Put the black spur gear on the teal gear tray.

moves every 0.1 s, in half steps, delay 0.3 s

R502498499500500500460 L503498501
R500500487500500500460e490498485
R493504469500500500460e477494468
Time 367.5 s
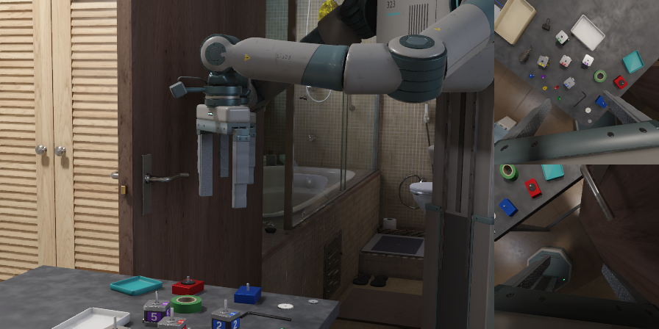C507 R494563703500600500453500588128e504510786 L489554574500600500453500588128e572491555

R484512440500500500460e469502439
R474520412500500500463e467518410
R466526391e470530390
R464528381
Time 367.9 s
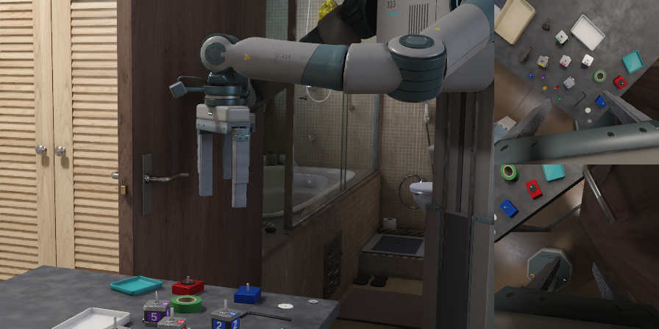C507 R493564699500600500453500588051e502510782 L489554574500600500453500588128e572491555

R464530379
R464532379
R464536381
R464540381
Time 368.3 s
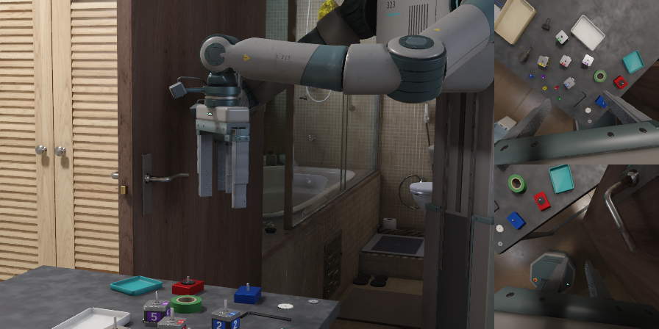C507 R487569680501600500453500588042e497515763 L488554574500600500453500588128e572491555

R464544381499500503500
R463548384
R464552385
R465556389
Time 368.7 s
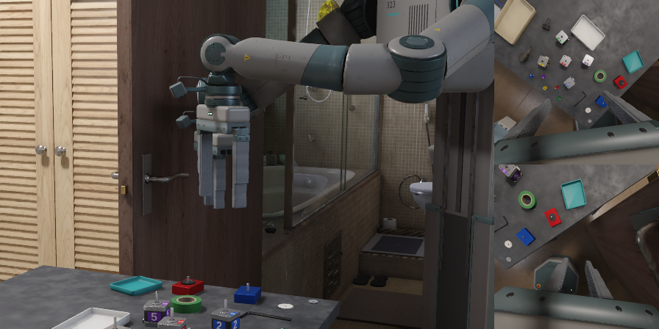C507 R480575661501600501453500588042e495518743 L489554574500600500453500588128e572491555

R467564393
R466572397
R472578412
R479582431 L503498501
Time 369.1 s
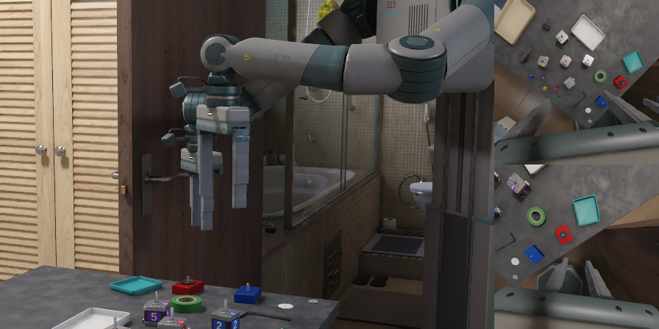C507 R474585642501600501453500588042e497518723 L489554573500600500453500588128e572491555

R485574454
R491564476
R497544491
R499524498
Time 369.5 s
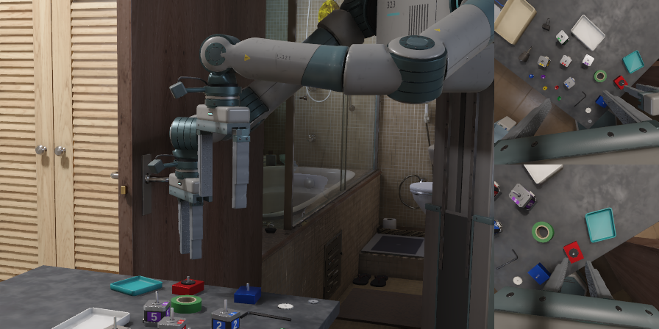C507 R470599628501600501453500588042e501519707 L489554573500600500453500588128e572491555

hold
hold
hold
hold
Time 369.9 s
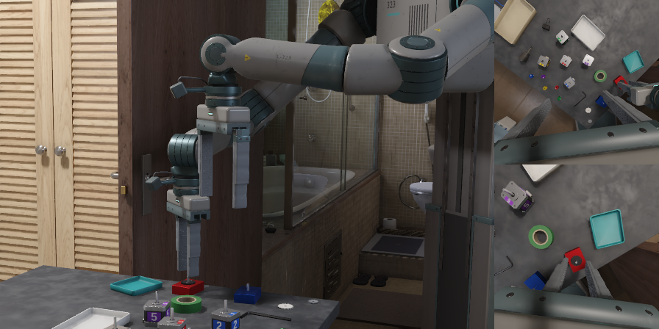C507 R469604627500600500453500588042e504519704 L489554573500600500453500588128e572491555

hold
hold
R504496505
hold
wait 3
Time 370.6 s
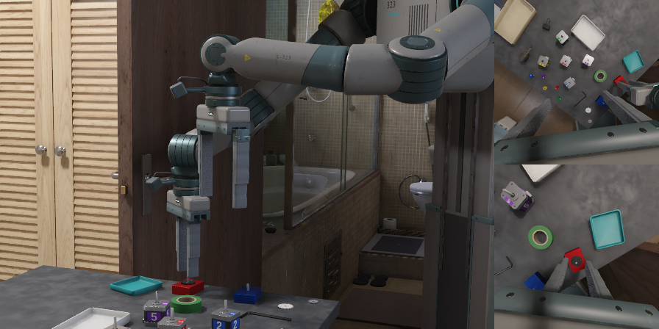C507 R469604627500600500453500588042e504520704 L489554573500600500453500588128e572492555

R501500502
R501504502
R501508502
R503510501
R503510501
R503510501
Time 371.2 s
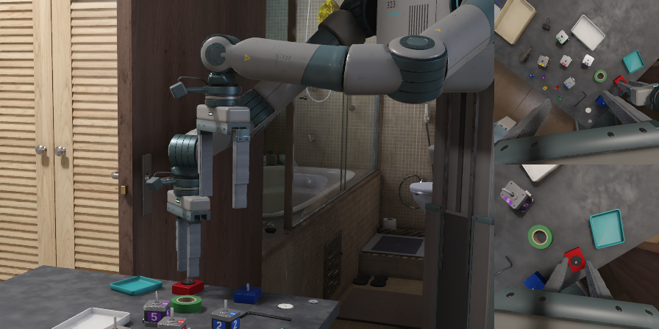C507 R469604627500600500453500588042e504520704 L489554573500600500453500588128e572491555

R503510501
R501510502
R501512502
R501512502
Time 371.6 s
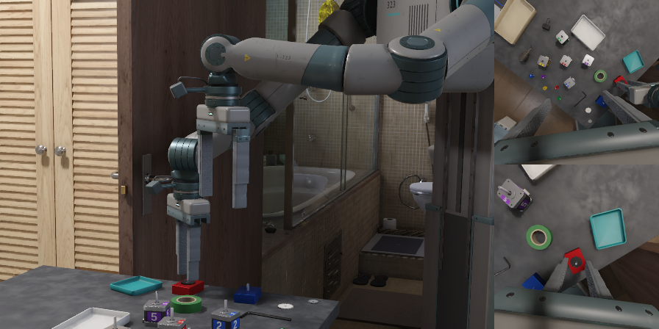C507 R469606627500600500453500588042e505520703 L489554573500600500453500588128e572491555

R503510501
R501506504
R501504504
R501504504
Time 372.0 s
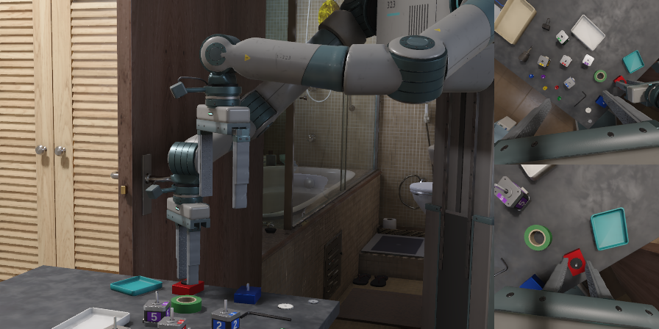C507 R469609627500600500453500588042e505521702 L489554573500600500453500588128e572491555

R501506504
R501498504
hold
hold
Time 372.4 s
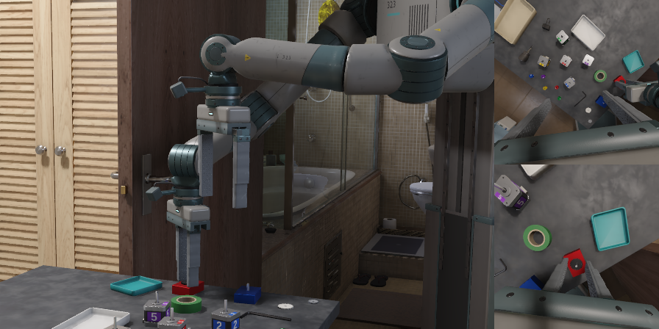C507 R469609627500600500453500588042e506521702 L489554573500600500453500588128e572491555

hold
hold
hold
R503498501500500500460
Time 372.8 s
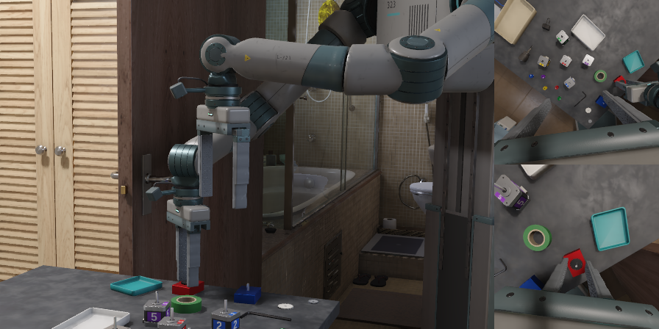C507 R469609627500600500453500588042e505521702 L489554573500600500453500588128e572492555

R503498501500500500460
R503498503500500500460
R501500504
R501496504
R501490504
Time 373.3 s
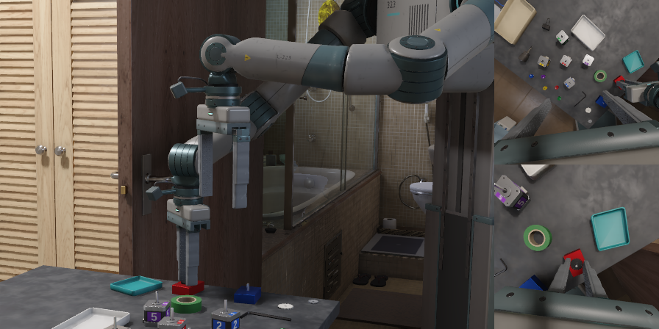C507 R469609627500600500453500588031e505521702 L489554573500600500453500588128e572491555

R501480504
R501466502
R503454501
R503446501
R503448501
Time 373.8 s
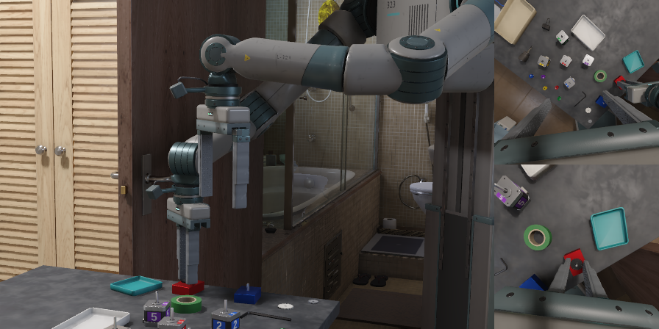C507 R469606627500600500453500588031e505521703 L489554573500600500453500588128e572492555

hold
R501482502
hold
hold
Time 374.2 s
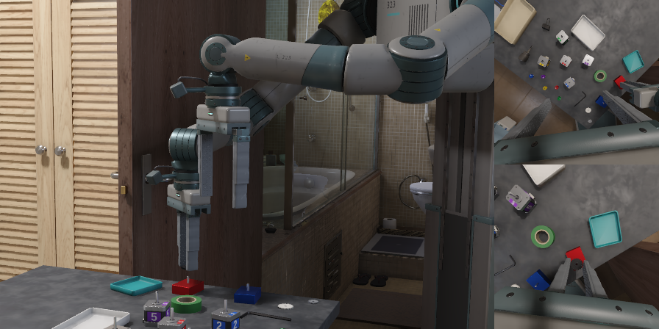C507 R469599627500600500453500588031e503519705 L489554573500600500453500588128e572491555

hold
R479500508499494503500
R454502515498486505500
R417506524494476507500
R393512529493468509500
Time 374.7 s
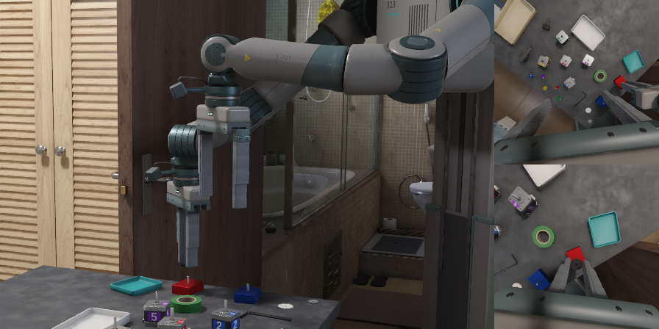C507 R469599627500600500452500588031e502519705 L489554573500600500453500588128e572492555

R386524532491464510500
R398532529492464512500
R425540522493470511500
R454538513495476508500
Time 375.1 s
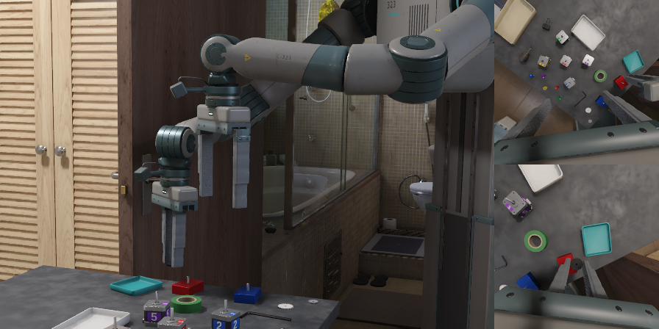C507 R456600631497600497441501581031e499515705 L489554573500600500453500588128e572491555

R477526506
R493514505500492504500
R500502504
hold
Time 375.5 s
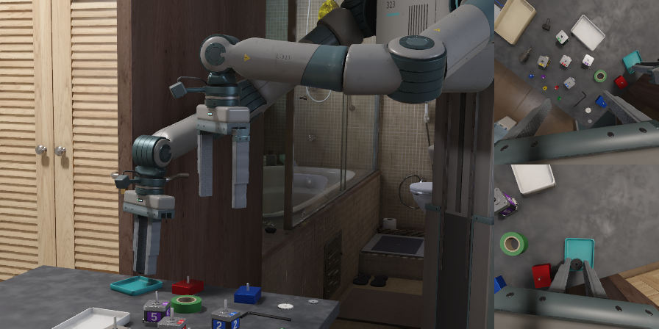C507 R443607634494600493428501570031e499513702 L489554573500600500453500588128e572492555

hold
hold
hold
hold
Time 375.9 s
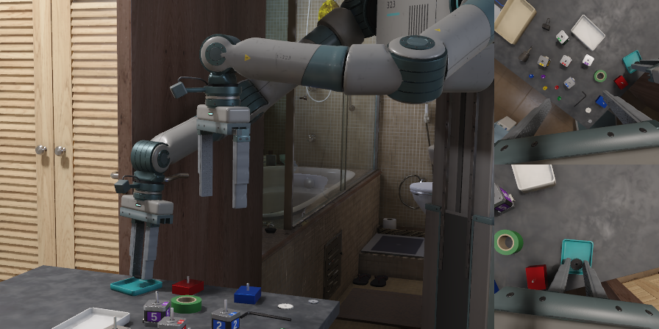C507 R442608634492599493427499568031e499513702 L489554573500600500453500588128e572492555

R504496500
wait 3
R503498503
R503502503
R503506503499500498500
R503508503
R503508501
R505508502
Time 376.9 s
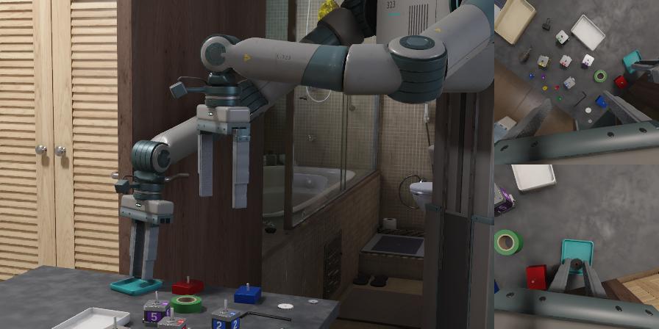C507 R443609634493599493427499568031e500513702 L489554573500600500453500588128e572492555

R505508502
R503510503
R503510503498500501500
R503506503
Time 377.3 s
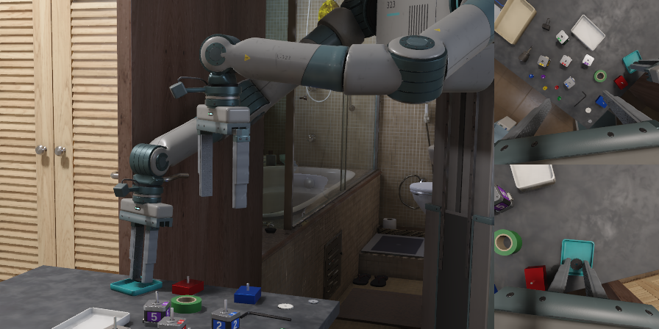C507 R443611634493599492427500568031e500513700 L489554573500600500453500588128e572492555

R503504503
R503502503
R503502503
R503504503
